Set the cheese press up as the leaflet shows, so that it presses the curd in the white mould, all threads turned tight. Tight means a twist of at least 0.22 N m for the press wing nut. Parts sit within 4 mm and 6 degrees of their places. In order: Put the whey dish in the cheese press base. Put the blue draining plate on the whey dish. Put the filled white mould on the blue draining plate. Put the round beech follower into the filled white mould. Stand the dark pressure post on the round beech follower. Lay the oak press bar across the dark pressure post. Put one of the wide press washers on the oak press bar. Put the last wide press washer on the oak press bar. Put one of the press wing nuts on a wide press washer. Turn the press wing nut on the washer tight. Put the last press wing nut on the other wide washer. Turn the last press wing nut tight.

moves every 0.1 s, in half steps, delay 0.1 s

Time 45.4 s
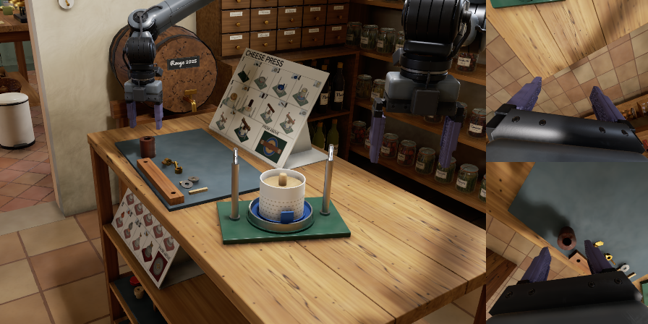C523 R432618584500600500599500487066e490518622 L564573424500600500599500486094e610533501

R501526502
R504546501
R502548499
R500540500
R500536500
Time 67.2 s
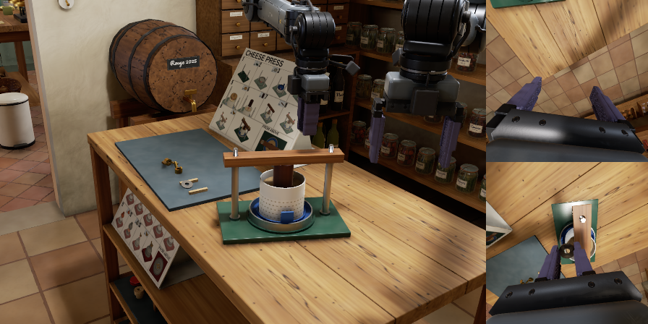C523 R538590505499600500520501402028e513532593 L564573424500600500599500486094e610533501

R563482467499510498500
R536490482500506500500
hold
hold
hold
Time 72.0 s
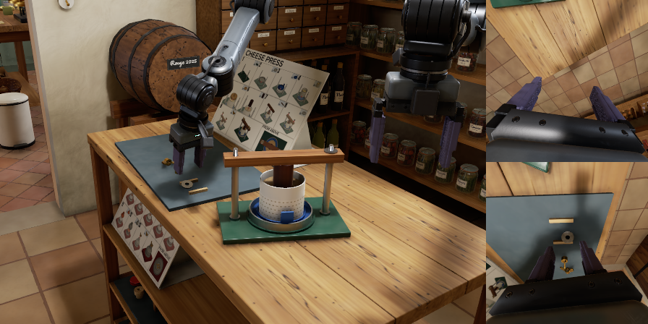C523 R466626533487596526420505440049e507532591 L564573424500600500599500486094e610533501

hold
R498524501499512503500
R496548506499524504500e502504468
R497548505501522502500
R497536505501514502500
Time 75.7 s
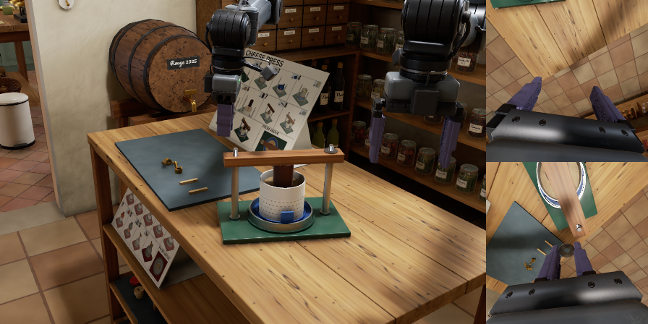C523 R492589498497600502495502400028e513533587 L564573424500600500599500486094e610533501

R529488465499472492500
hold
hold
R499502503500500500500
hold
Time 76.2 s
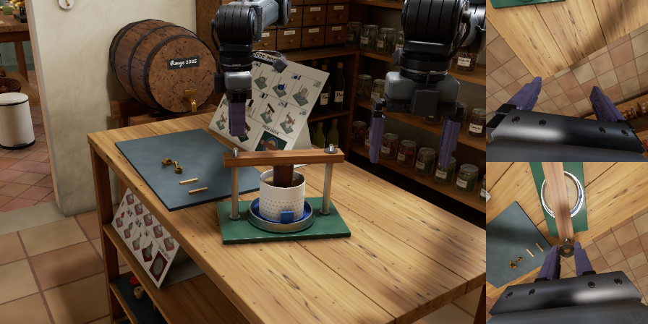C523 R497587492502600501513501401028e518533579 L564573424500600500599500486094e610533501

R500504500501500502500
R500524500499500504500
R500542500500500506500
R500540500499500504500
R498530501499500503500
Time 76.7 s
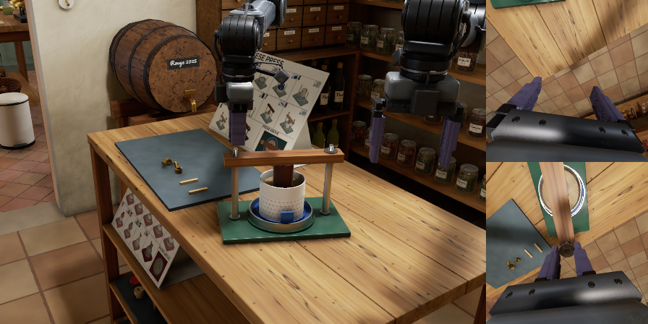C523 R497593492498600502513502401028e515533580 L564573424500600500599500486094e610533501

R500522500
R500518500
R499518498
R500516500
R500510500
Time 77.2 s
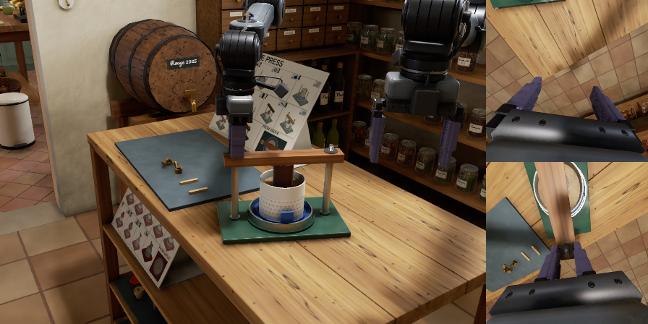C523 R497599492497600501513501401028e514533580 L564573424500600500599500486094e610533501

hold
hold
R500504500500500500517
hold
hold
hold
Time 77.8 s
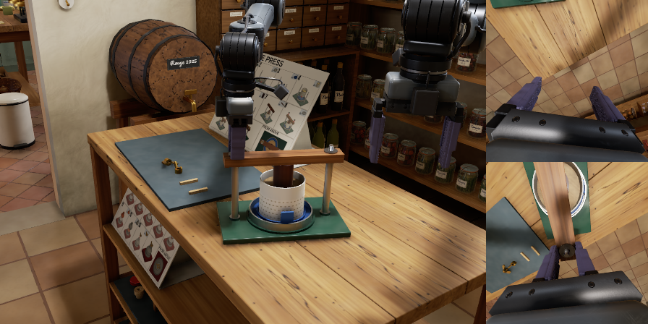C523 R497599492497600501513501401040e514533580 L564573424500600500599500486094e610533501

R501498502
R497470509501492497500
R490444522504482492513
R478450543506464487500
R468476563511448484500e551498500
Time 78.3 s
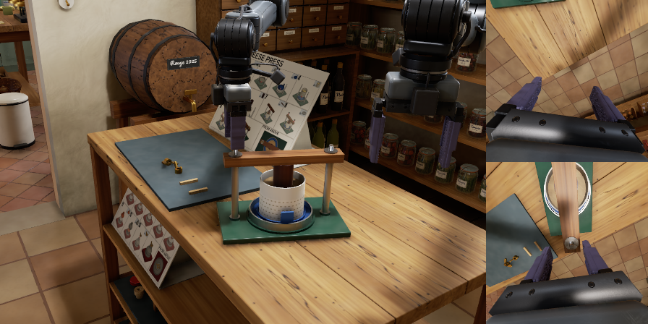C523 R495592495501600502524502403058e517533581 L564573424500600500599500486094e610533501

R463500575515442482500
R461516574517442482500
R461530574520442485500
R461538574521442487500
R459542574522442489500
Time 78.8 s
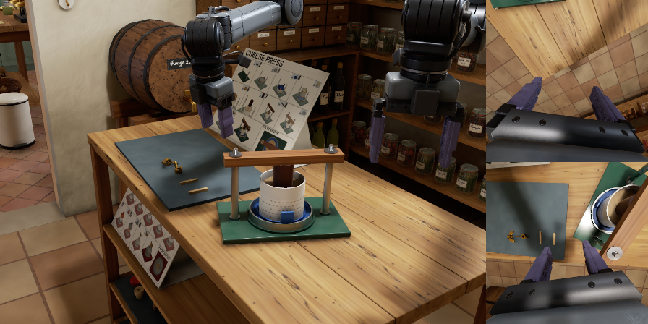C523 R485595516511597522572507431058e524532580 L564573424500600500599500486094e610533501

R457542573520442491500
R455542574522442495500
R455542574522442497500
R456540571523442499500
R455540567523442501500
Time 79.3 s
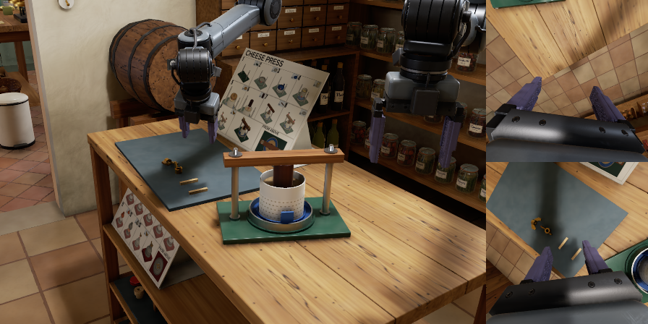C523 R473607536498589545598511483058e511532587 L564573424500600500599500486094e610533501

R452540566522442503500
R452540566521442506500
R454540565521442508500
R455538561520444508500
R457536556516448510500
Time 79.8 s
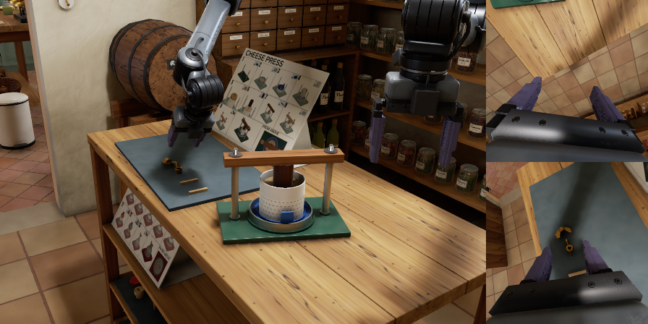C523 R460618555464577553590514541058e488526595 L564573424500600500599500486094e610533501

R460534553514452510500
R474522538511468507500
hold
R502502499
hold
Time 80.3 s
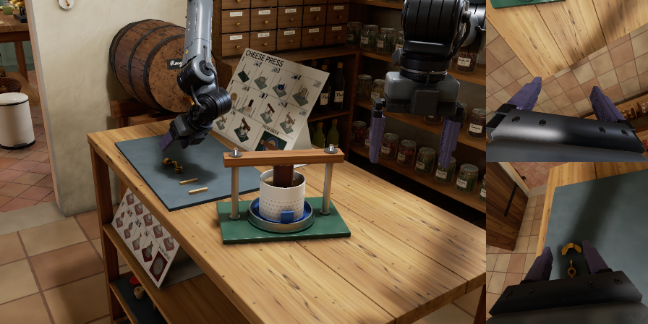C523 R452624564445569546573514566058e472519594 L564573424500600500599500486094e610533501

hold
R497518505
R491538511499498498500
R489538510
R492528507
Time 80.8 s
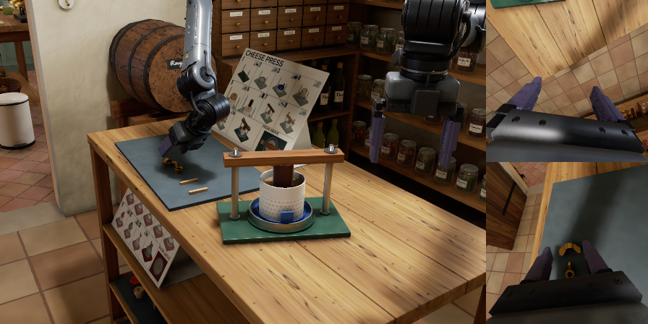C523 R451629566445570546573513567058e472519592 L564573424500600500599500486094e610533501

R496522506
R494520506
R494520506
R495520504
R496512501
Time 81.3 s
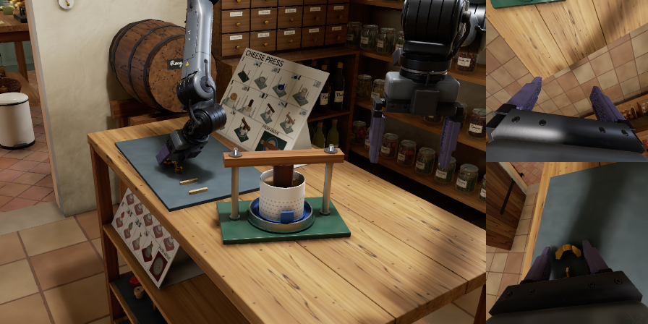C523 R449636568445570546573513567058e473520587 L564573424500600500599500486094e610533501

R496504501
hold
hold
R498500501498500501480
hold
R498500501501500502500
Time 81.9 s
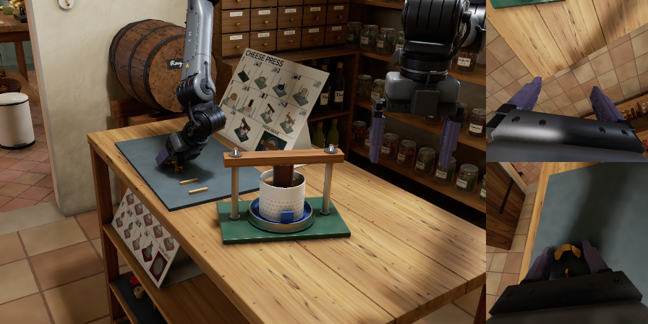C523 R449637568445570545573514567059e473521586 L564573424500600500599500486094e610533501

hold
hold
hold
hold
hold
R507464496497500497500
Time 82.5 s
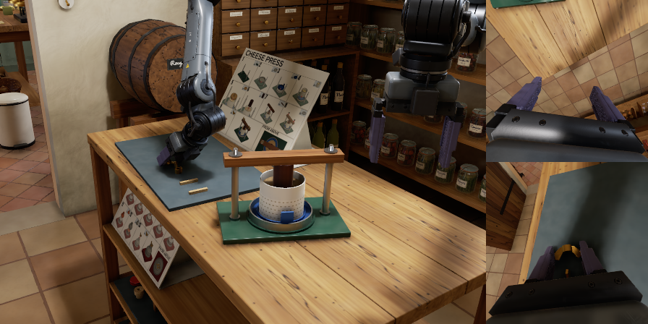C523 R449637568445570546573514567048e474521586 L564573424500600500599500486094e610533501

R518430490494502494500
R537432477488504489500
R564448458480506483500
R579460447474508479500
R578468449472508478500
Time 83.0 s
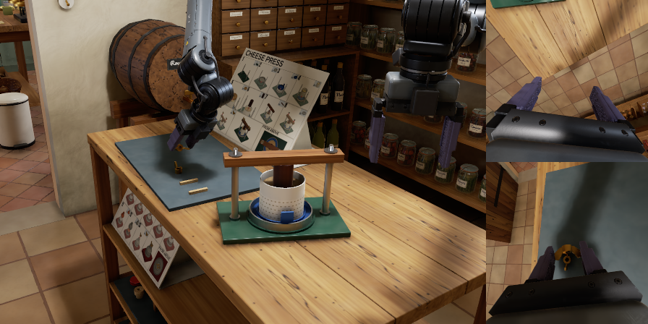C523 R460622560455581537577514562048e472517600 L564573424500600500599500486094e610533501

R580472449472506478500e518502530
R583472445472506478500e518502524
R583470444471508476500e520502523
R583470445471506476500e516502522
R581468446470506478500e510500518
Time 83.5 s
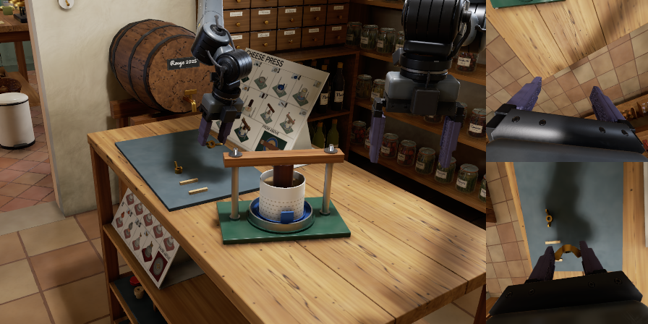C523 R483613545476596515584513553048e478518609 L564573424500600500599500486094e610532501

R581468444470506478500e505496515
R581468444470504478500
R581466444470504478500
R581466444470504478500
R583466444470504478500
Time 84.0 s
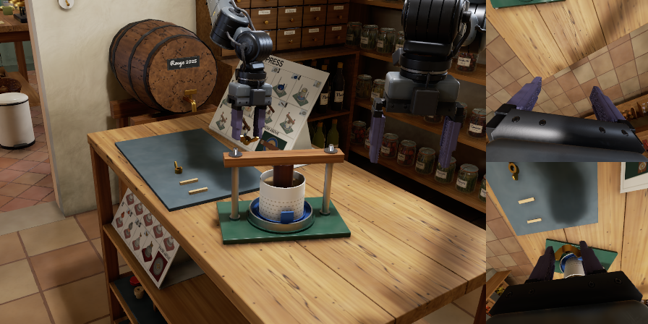C523 R505604530497599487588509546048e479517613 L564573424500600500599500486094e610533501

R583464444468504479500
R583464444468504479500
R581464446468502479500
R581462444468502479500
R581464444467502481500
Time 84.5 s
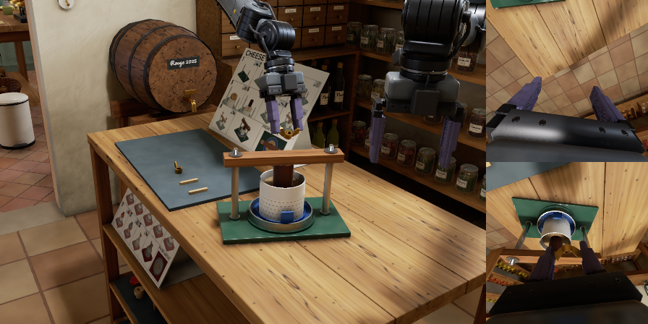C523 R528594514515590458591504541048e481518614 L564573424500600500599500486094e610533501

R581468444467502481500
R576480448469502483500
R565490455472502486500
R540496474483502493500
R513500494495500497500
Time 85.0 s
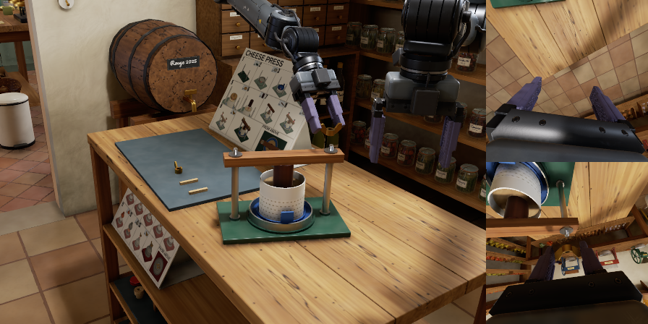C523 R548587500527571435592500538048e491523612 L564573424500600500599500486094e610533501

hold
hold
hold
hold
R498516501
R498532501
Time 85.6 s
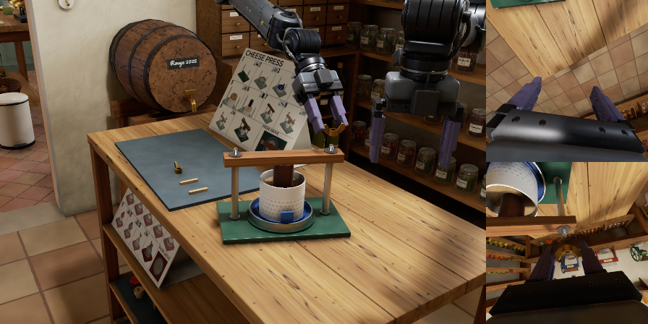C523 R549588500527571435592500539048e492523612 L564573424500600500599500486094e610533501

R500528500
R500520500
R500516500
R500512500
R502508499
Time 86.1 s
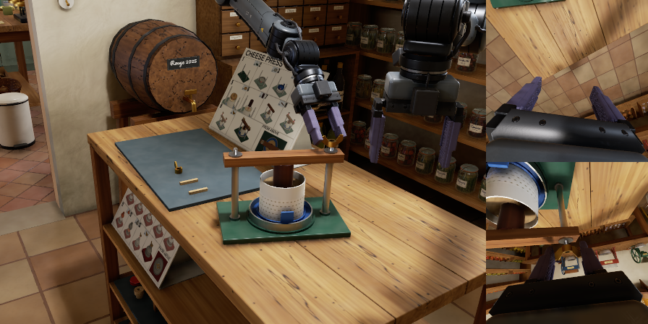C523 R548594500527571435592500539048e493524611 L564573424500600500599500486094e610533501

hold
R502502499
hold
R502502499500500500518
hold
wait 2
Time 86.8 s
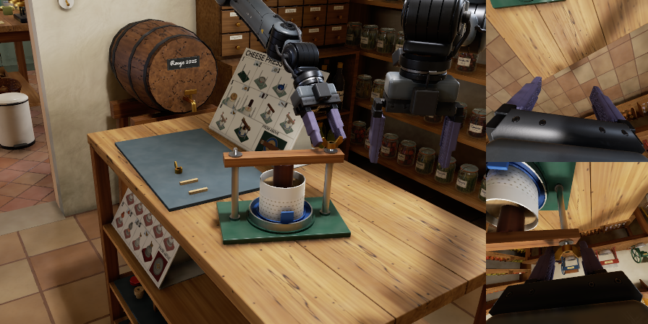C523 R548595500527571435592500538048e493524611 L564573424500600500599500486094e610533501

hold
hold
R500500500504500501500
R499498498520504508500
R499496498537508515500
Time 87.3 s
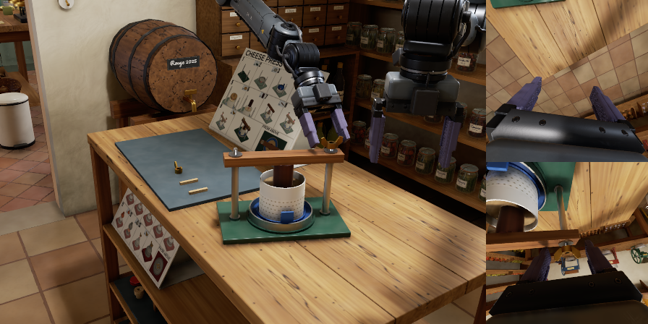C523 R548595500527572436592500538066e493524610 L564573424500600500599500486094e610533501

R501496497548510518500
R501496497550512517500
R499498496549512515500
R499500498549510515500
R501500497549510515500
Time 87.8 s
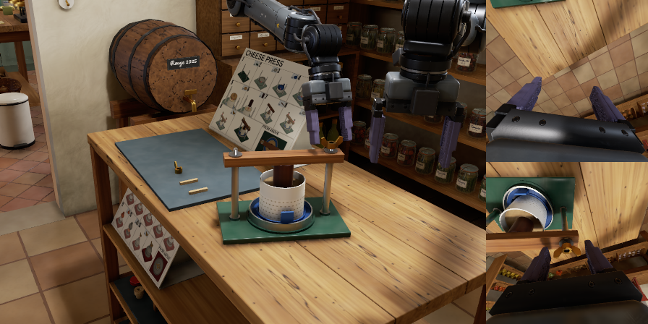C523 R549595499510594469596500530066e504530598 L564573424500600500599500486094e610533501

R501498496547510514500
R499498498530506507500
R500500500511502503500
hold
hold
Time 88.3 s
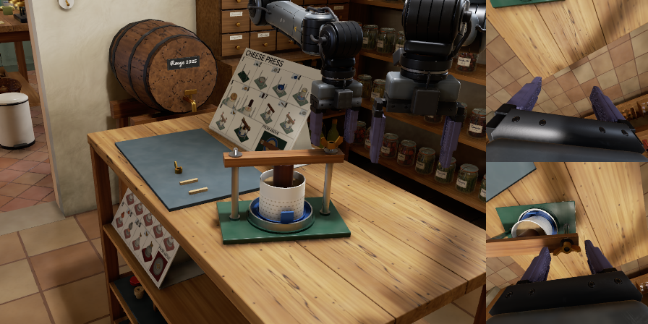C523 R549594499500600500597500523066e517533584 L564573424500600500599500486094e610533501

R500500500500500500474
hold
R500500500
hold
hold
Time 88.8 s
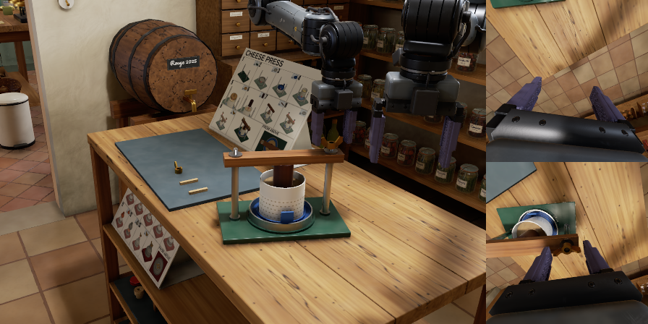C523 R549594499500600500597500523054e517533583 L564573424500600500599500486094e610533501

hold
R500500500500508500500
R500500500500548500500
R500500500500588500500
R500500500500604500500
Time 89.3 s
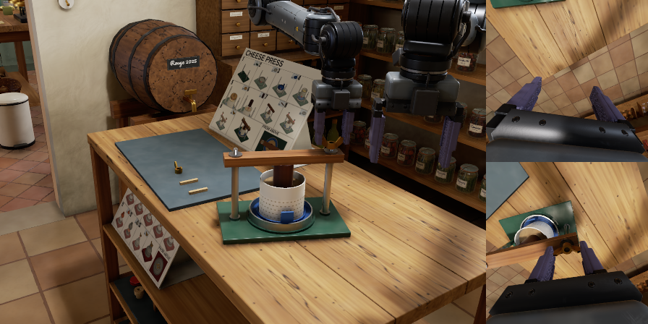C523 R549594499500600500600500498049e517533583 L564573424500600500599500486094e610533501

R500500500500608500500
R500500500500608500500
R502500499500608500500
R502500499500608500500
R502500499500608500500
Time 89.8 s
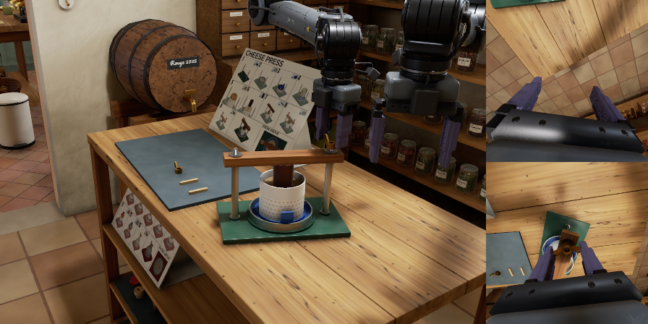C523 R549595499500600500548500412049e517533582 L564573424500600500599500486094e610533501

R502500499500606500500
R502500499500598500510
R502500499500562500509
hold
hold
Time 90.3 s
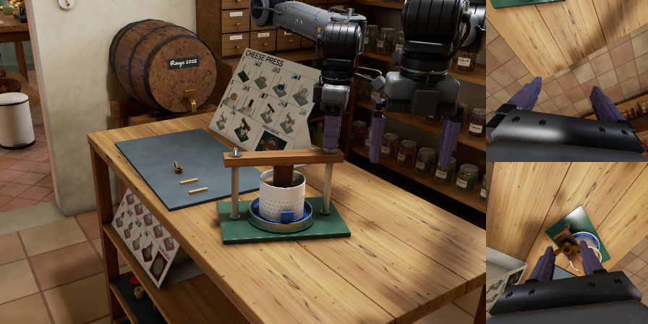C523 R548595499500600500471500404049e518533578 L564573424500600500599500486094e610533501

hold
hold
R496500501500500500500
R483498506
R469498514
R471498526
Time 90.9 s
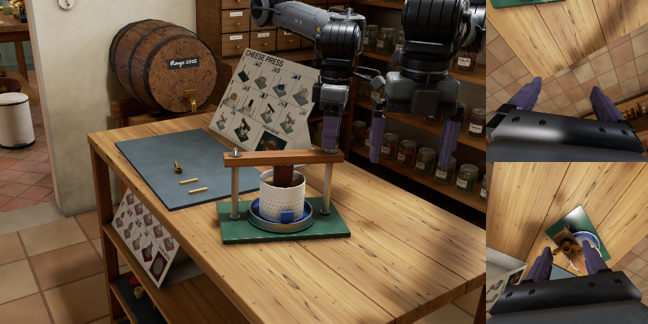C523 R547594499500600500471500404058e518533578 L564573424500600500599500486094e610533501

R482496535
R494498540
R502500539
R516500537
R529500531
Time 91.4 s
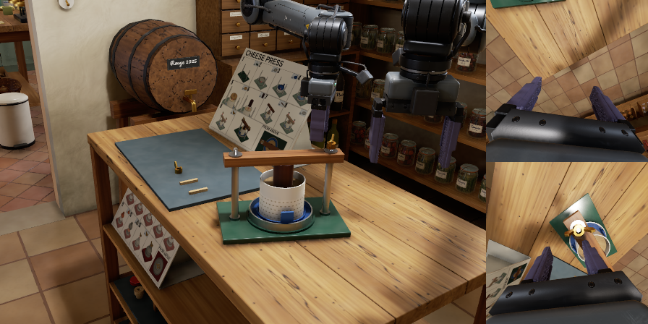C523 R543594509500600500471500404058e512532587 L564573424500600500599500486094e610533501

R543500515
R551500500
R552500485
R551500475
R534498462
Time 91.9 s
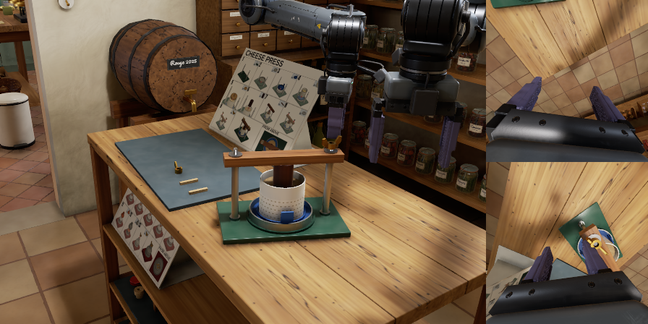C523 R554594512499600500471500404058e513533583 L564573424500600500599500486094e610533501

R511498456
R489500461
R473500469
R455500483
R446500497
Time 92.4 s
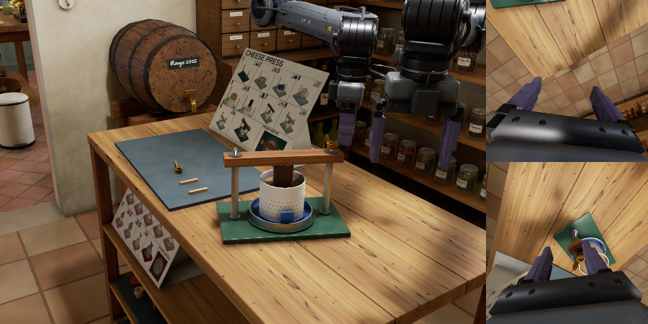C523 R556594502500600500471500404057e519533577 L564573424500600500599500486094e610533501

R446500514
R452500528
R469502540
R489502544
R513502540
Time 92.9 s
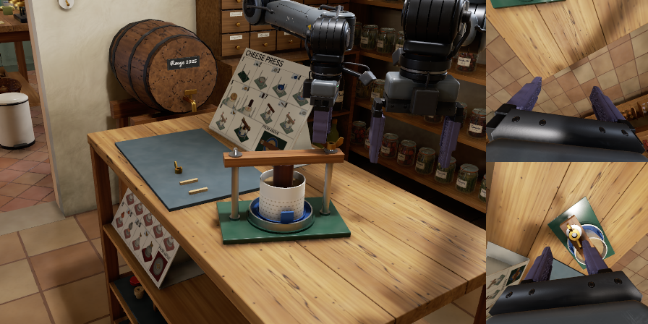C523 R544594506500600499471500404058e513533585 L564573424500600500599500486094e610533501

R531502532
R547502516
R555500501
R555500482
R547500470
